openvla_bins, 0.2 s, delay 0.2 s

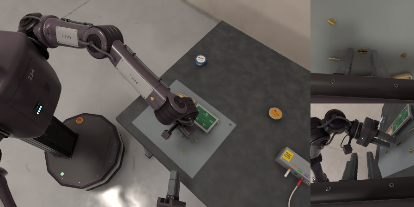R 64 229 673, 15 -89 43, 45 45 77, 16. L 103 111 851, 3 43 90, -63 -69 35, 32. Camera 859, -3 -44 -90

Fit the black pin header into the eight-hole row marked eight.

128 128 128 128 128 128 37 128 128 128 128 128 128 75
